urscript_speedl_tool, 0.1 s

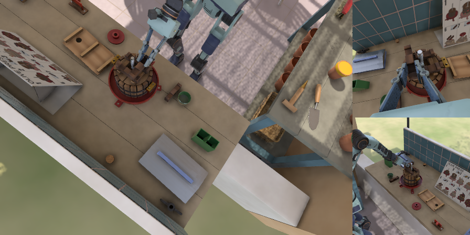R -3 758 432, -41 70 -58, -81 1 59, 23. Base. Camera 1019, 15 96 25, 99 -16 0

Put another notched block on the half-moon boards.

speedl(in_tool([-0.004, -0.005, -0.003, -0.02, 0.05, -0.04]), a=5)
rq_move(232)
set_base([0.000, 0.000, 0.00])
